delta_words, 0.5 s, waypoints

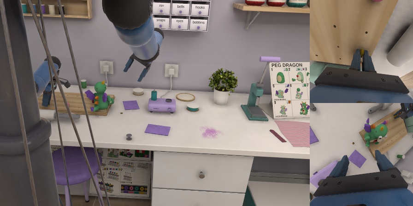R -96 423 1253, -49 86 -12, -82 -41 40, 79. L -548 589 1231, -28 96 1, -5 -1 -100, 11. Base. Camera 626, 1 42 91, 100 -4 0

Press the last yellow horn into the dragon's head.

R right 0 L right 1 up 20 tipaway 0 close 11 B500500500
